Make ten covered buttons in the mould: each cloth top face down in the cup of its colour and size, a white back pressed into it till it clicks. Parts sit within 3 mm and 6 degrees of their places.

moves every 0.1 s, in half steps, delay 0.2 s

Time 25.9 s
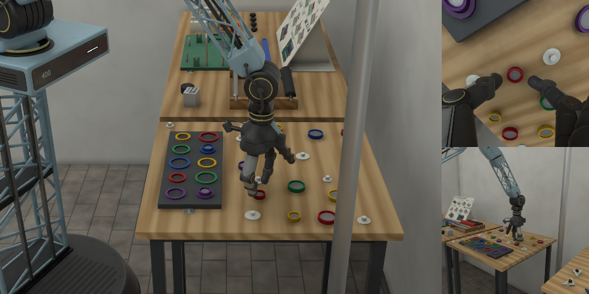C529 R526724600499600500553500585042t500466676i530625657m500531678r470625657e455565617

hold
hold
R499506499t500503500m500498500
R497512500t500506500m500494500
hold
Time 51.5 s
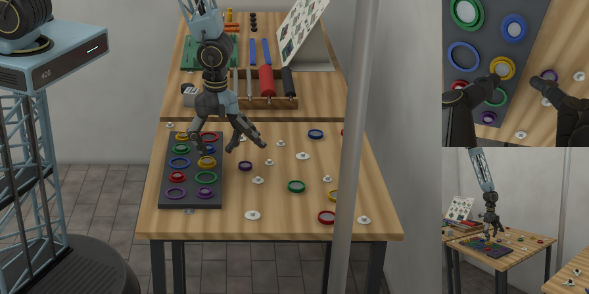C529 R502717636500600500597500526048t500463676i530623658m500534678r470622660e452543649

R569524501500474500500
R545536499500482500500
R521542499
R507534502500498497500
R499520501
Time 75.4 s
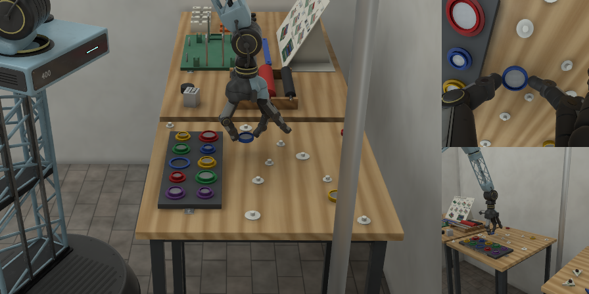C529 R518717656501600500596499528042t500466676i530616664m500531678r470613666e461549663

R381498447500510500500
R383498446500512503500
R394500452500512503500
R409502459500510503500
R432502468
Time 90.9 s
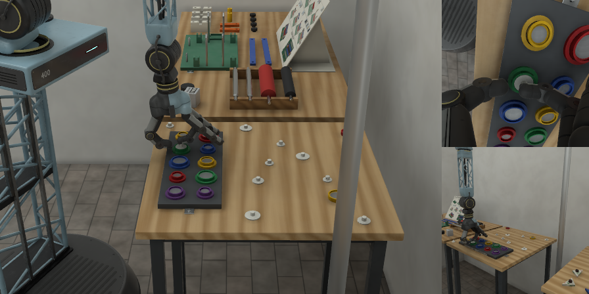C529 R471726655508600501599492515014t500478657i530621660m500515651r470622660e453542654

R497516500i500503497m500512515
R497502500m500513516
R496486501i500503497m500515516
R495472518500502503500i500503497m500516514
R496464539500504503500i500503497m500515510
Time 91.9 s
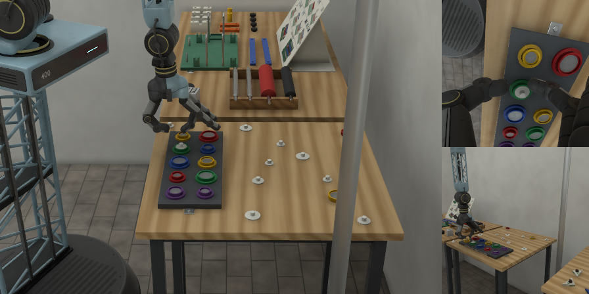C529 R469719668507600501599493509028t500478657i530622660m500529668r470622659e447535668

R484520606500510500500
R487534594500510500500m500499499e525530573
R491542569500508500500e535538546
R494544544e540542522
R498542521503502500500e541540503
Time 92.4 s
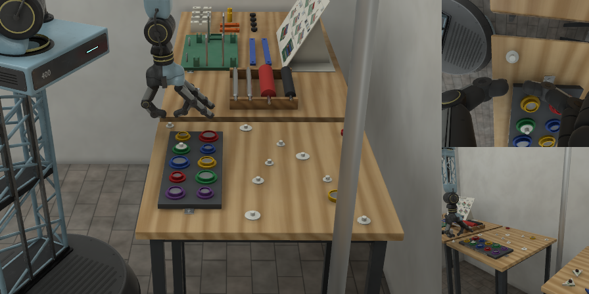C529 R466723695506600499600494499020t500478658i530625657m500521660r470622659e449538693

R500530506e531528490
Re517514489
R499502499
hold
hold
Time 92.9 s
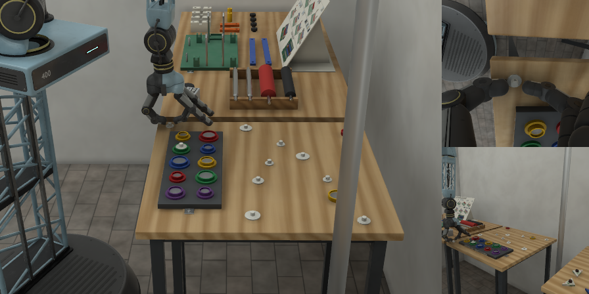C529 R465731701506600500600494497019t500478658i530625657m500520660r470622659e457546696

hold
R501506499t500501500m500499500r500503498
R503512500t500504500m500495500
hold
Rt500504500m500495500
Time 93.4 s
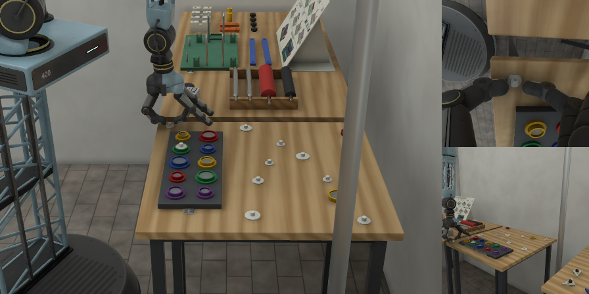C529 R465732700506600500600494497019t500478658i530625657m500520660r470623658e459547695

Rt500504500m500495500
Rm500495500
Rt500503500m500495500
Rt500499499i500499501m500499499r500498502
Ri500497502r500495504
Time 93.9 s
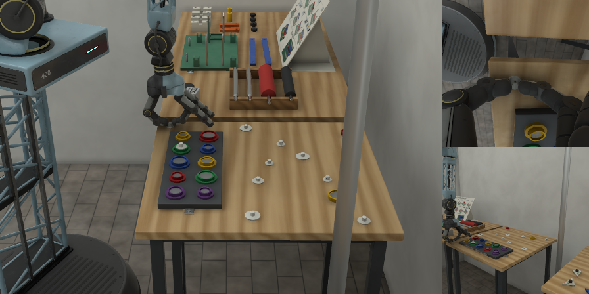C529 R465732701506600500600494497007t500483658i530625657m500513661r470624657e459548695

R500498500i500496503r500494505
R500484500t500502500i500497503m500498499r500494505
R502466496t500502500i500495504
R506452483i500495504r500497502
R512450466i500496503r500498502
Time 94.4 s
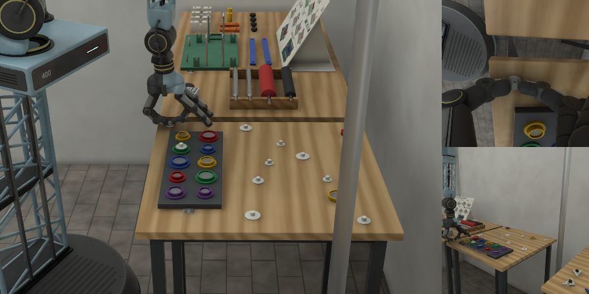C529 R465729700506600500600494497008t500482658i530620661m500513660r470618663e456545695

R524456441i500498502
R532464420
R537480411r500500499
R535494415i500502498r500502498
R529504432r500501499
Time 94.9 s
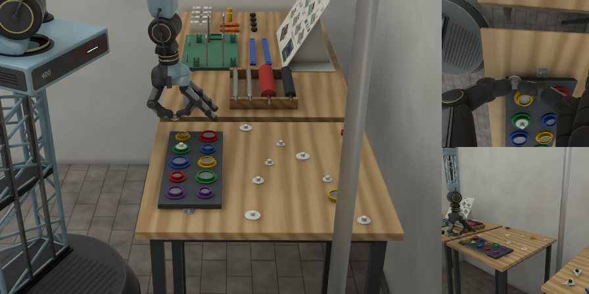C529 R471719687507600500600493497008t500482658i530617664m500513660r470616664e448536687

R520510454r500499501
R508520479i500499501
R503526494
R500520500
Ri500500499
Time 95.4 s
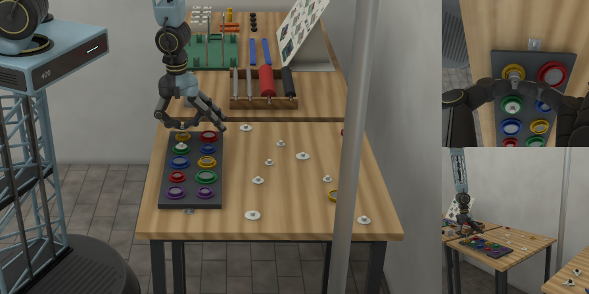C529 R476722674506600500600494497008t500483658i530618663m500513660r470616664e451538675

Ri500502498
Ri500501499
Ri500499501
R500502500
R499506501
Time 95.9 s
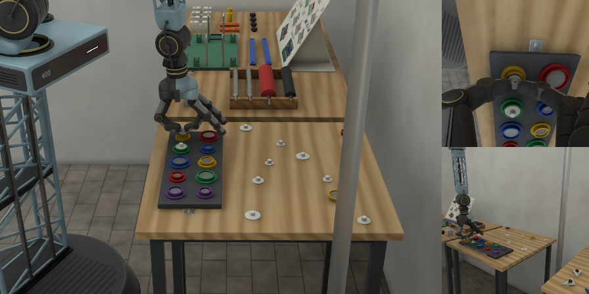C529 R476724674506600500600494497008t500483658i530618663m500513660r470615665e453540674

R499510501
R500510500
hold
R500502500
hold
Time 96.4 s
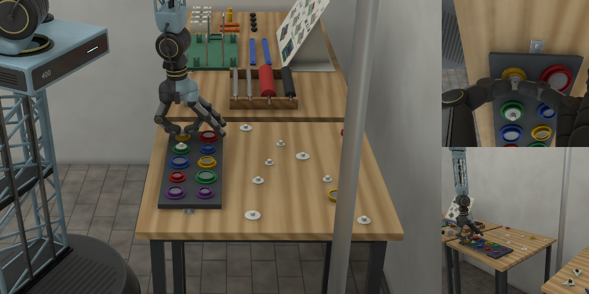C529 R476726674506600500600494497008t500483658i530616664m500513660r470615665e455542674

hold
R500498500
Rt500501500m500499500
Rt500499500m500501500
hold
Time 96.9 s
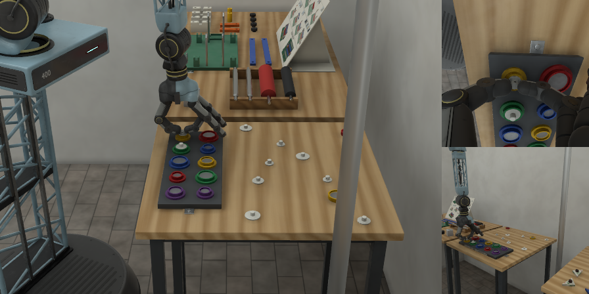C529 R476725675506600500600494497008t500483658i530616664m500513660r470615665e455542674

Rt500498500m500501500
R500498500m500501500
R497492500t500496500m500503500
R494486500i500504497m500505500r500504497
R487486501i500506495m500505500r500507495
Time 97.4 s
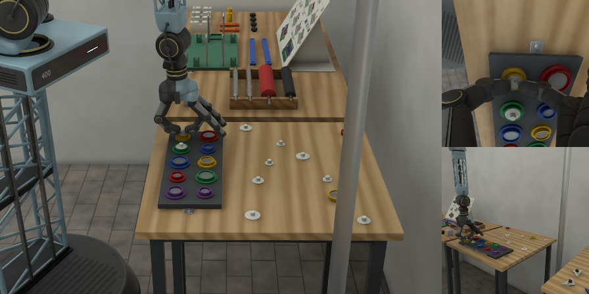C529 R476725675506600500600494497012t500480658i530616664m500515660r470615665e454541674

R482490501i500507494r500507494
R482496501r500505495
R483500499i500504497r500504496
R489510500r500503497
R496518501r500503497
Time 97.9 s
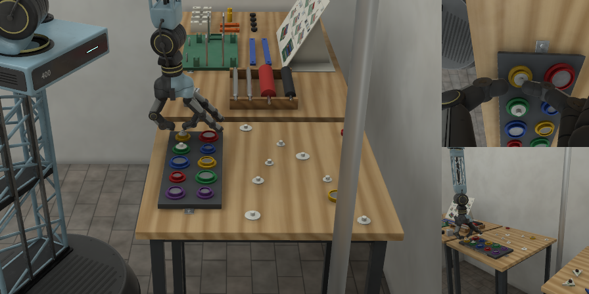C529 R472723675507600500600493497019t500478658i530623659m500520660r470619662e452539674

R501528501r500503497
R500532500r500506495
R497528500m500502504r500507494
Rm500503508
R493520501m500504510
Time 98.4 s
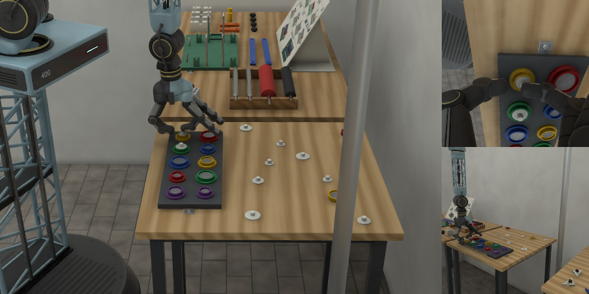C529 R472726675508600500600492497017t500477658i530625657m500518653r470620661e455542673

Rm500505512
R493518501m500505513
R493504501m500506514
R496488501m500507514
R513474507m500508512
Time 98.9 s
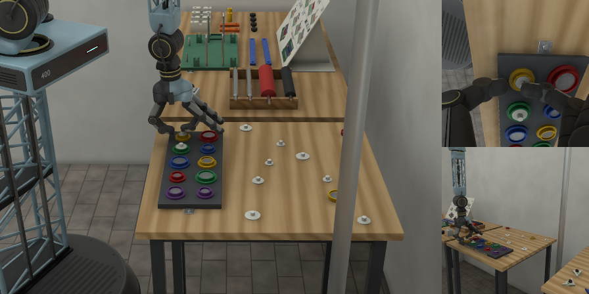C529 R472726675508600500600492497017t500477658i530625657m500518655r470624657e455542672

R535466514
R562472524m500503501
R584486534499500501500m500497494
R604498540m500495493
R617502546m500496494
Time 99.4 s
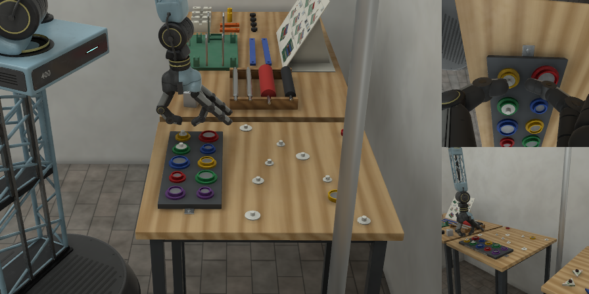C529 R480719678507600500600493497024t500477658i530625657m500525667r470624657e449537678

R619500547e526534566
R617502546
R608514544
R595528537
R569540526
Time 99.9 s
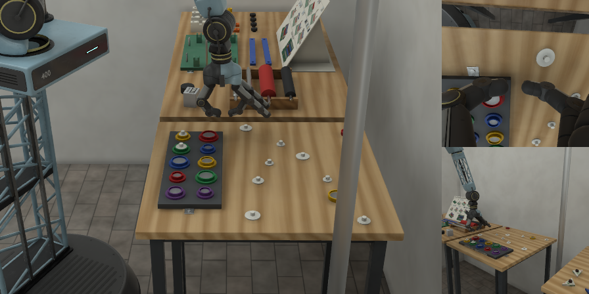C529 R510719690506600500600494497019t500477658i530625657m500520660r470624657e456545695

R546542517
R521540508
R507534502
R499520499
hold
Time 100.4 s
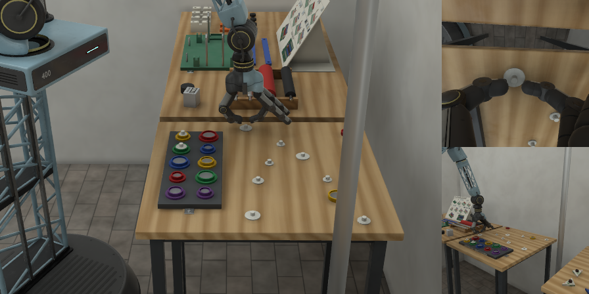C529 R524730695506600500600494497019t500477658i530625657m500520660r470625657e466558701

hold
hold
R501506501t500501500m500498500
R501512501t500504500m500495500
R501510501
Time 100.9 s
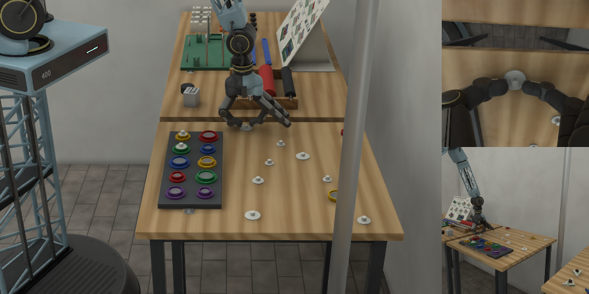C529 R524731695506600500600494497019t500477658i530625657m500519660r470625657e467559700

Rt500505500m500495500
Rt500504500m500495500
Rt500504500m500495500
Rt500499500m500499500
Rt500500499i500498501m500498498r500498501
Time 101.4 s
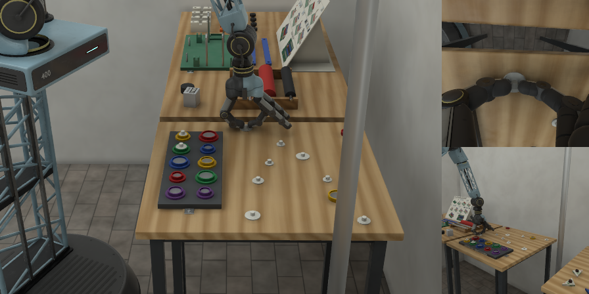C529 R524732696506600500600494497007t500483658i530625657m500513661r470625657e468560700

Ri500497503r500497503
R500498500t500502499i500495504m500497499r500497503
R500484500i500494505r500499500
R497466497i500497502
R483452485500494500500i500502498r500499500
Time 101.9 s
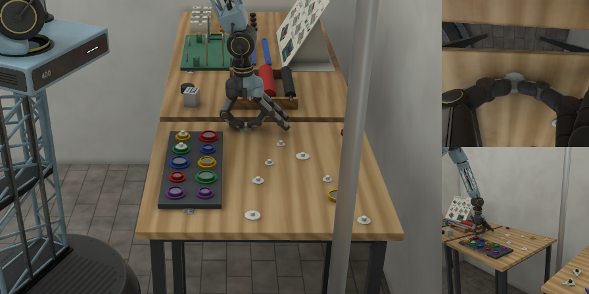C529 R524731696506600500600494497007t500482658i530618663m500513660r470620661e467559700

R464448471500488500500r500497503
R434456450500478500500
R411466435500470500500
R400480426500466500500i500505496r500501499
R406492429501466501500
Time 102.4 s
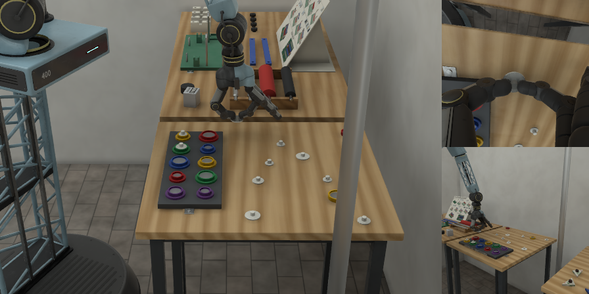C529 R512720686507600500599493511007t500482658i530615666m500513661r470617664e458546690

R427502445500474503500
R452510463500482503500r500499500
R476520484
R492528494m500497498r500497502
R499520499
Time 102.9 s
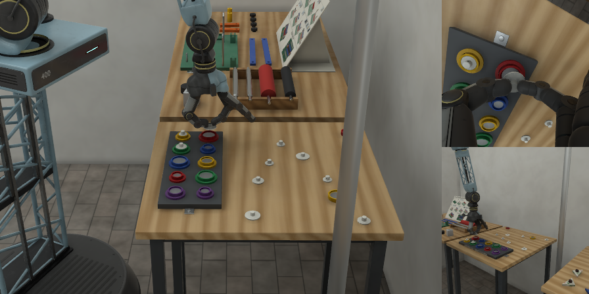C529 R495720675506600502595493531007t500482658i530617664m500513661r470617663e454541675

R500508500
hold
hold
R501502501
R501506501
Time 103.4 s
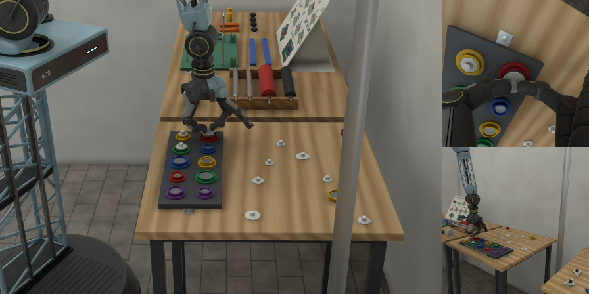C529 R495724674506600502595494531007t500482658i530617664m500512660r470615664e457544674

R501510499
R500510497
R499506499
hold
hold
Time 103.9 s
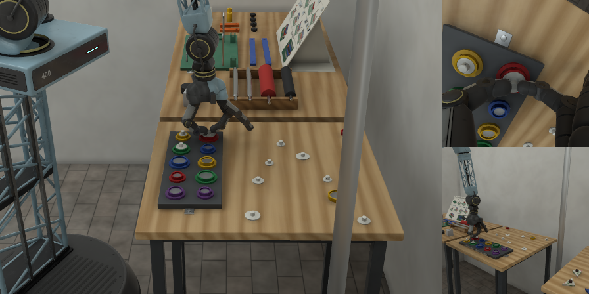C529 R495726674506600502595494531007t500482658i530617664m500512660r470615664e458545674

hold
Rt500501500i500501499m500499500
R500498500t500500501i500501500m500499500
Rt500499500m500501500
Ri500501499
Rt500498499i500500501m500501499
R500498500i500498502m500502500
R497492500t500495500i500501500m500505500r500501500
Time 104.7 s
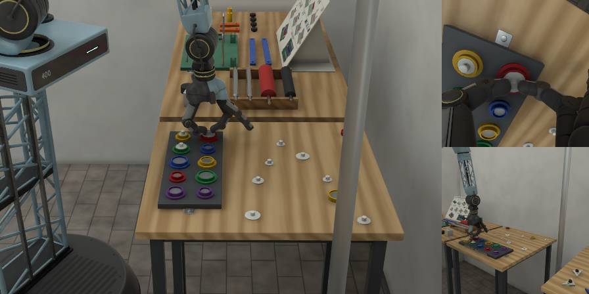C529 R495725674506600502595494531009t500481658i530617664m500514661r470615664e458545674

R493486498t500496500i500505496m500506500r500505496
R487486495t500498500i500507494r500506495
R483490494r500505495
R480496494i500505495r500509492
R482502495
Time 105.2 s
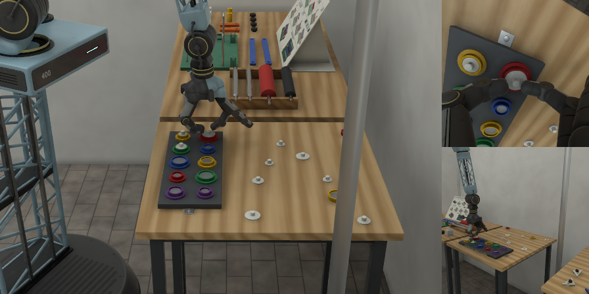C529 R493723673506600502595494531019t500477658i530620662m500519660r470617663e456543673

R489510497
R497518500i500503497r500504496
R500526500i500503497
R500532500i500503497
R499530499i500507494m500504505r500504497
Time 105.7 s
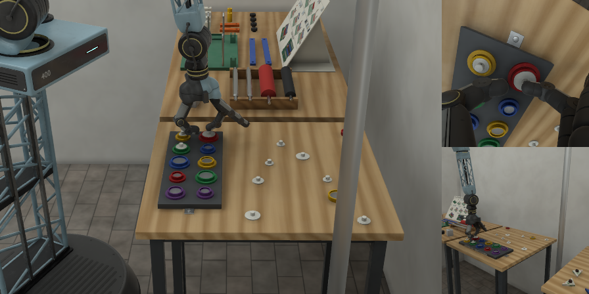C529 R491724673506600502595494531018t500477658i530619662m500519658r470623658e456543672

Rm500506509r500503497
Ri500507494m500508512
Rm500510513
R496516498m500512515
R496504498m500513516
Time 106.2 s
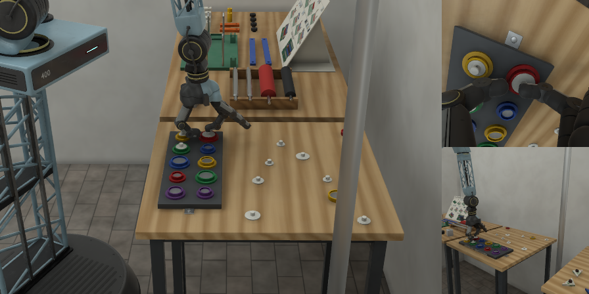C529 R491726673507600502595492531014t500478658i530624658m500515652r470624657e458545671

R500486497m500515516
R517472498500496503500m500516514
R541464497499492501500m500515510
R568474496499488501500m500506502
R592488496499486501500m500493493
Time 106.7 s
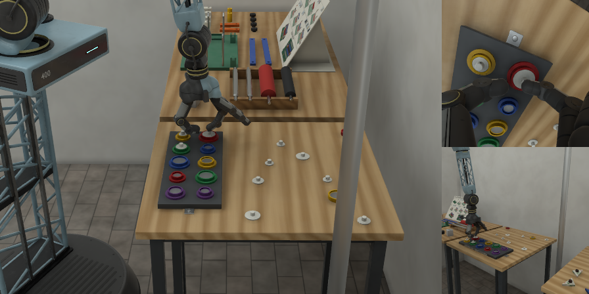C529 R493721673507600502594493533026t500478658i530625657m500527668r470625657e454541672

R615500493500482500500m500490491e535534500
R628502492500478500500e541542494
R632498491500476500500e544546489
R632500491500476500500e544552486
R621514491501480499500e547558486
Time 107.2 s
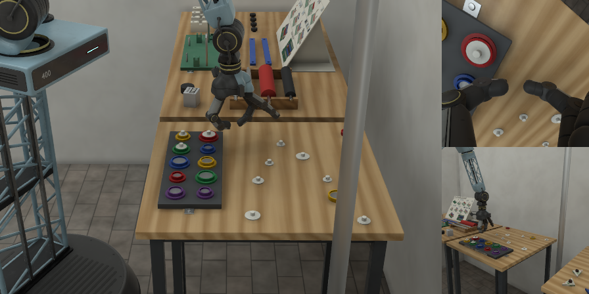C529 R520719671505600503588494547020t500477658i530625657m500521661r470625657e462549672

R603528493500482497500e547564486
R575538495500486497500
R550542497500492497500
R524540499
R507534499
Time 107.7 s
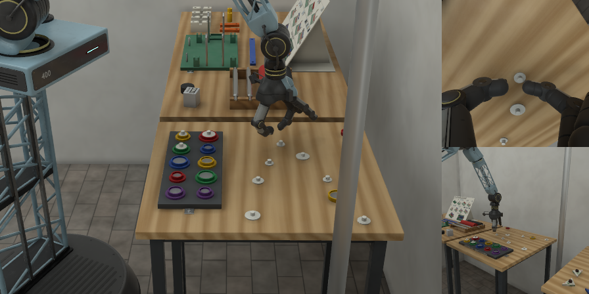C529 R545724670504600504579495561020t500477658i530625657m500521661r470625657e472562669

R499522499
hold
hold
R499498501
hold
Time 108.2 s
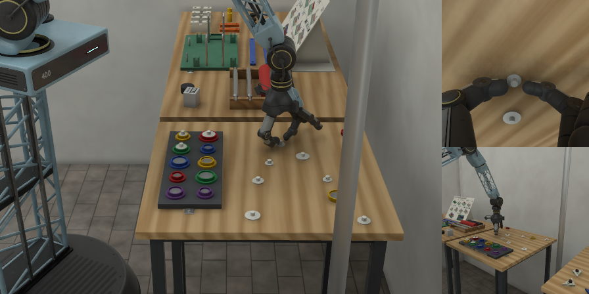C529 R548731669505600504579494561020t500477658i530625657m500521661r470625657e476568668

hold
R500506500t500501500m500496499
R501510501500498500500t500503500m500494499
R501510501
Rt500504500m500495500
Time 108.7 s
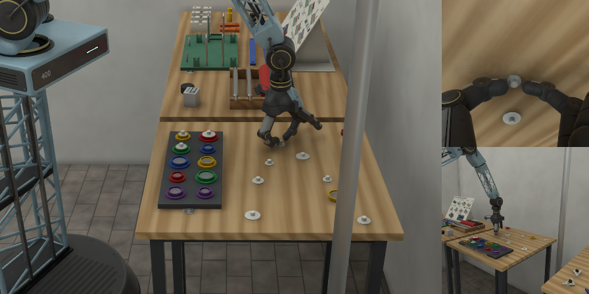C529 R548732669505600504578494562017t500478658i530625657m500518660r470625657e476569668

Rt500504500m500496500
Rt500504500m500496500
Rt500504500m500495500
Rt500500499i500499501m500498499r500498502
Ri500497502r500495504
R499498499i500496503r500494505
R499482499i500497503m500499499r500494505
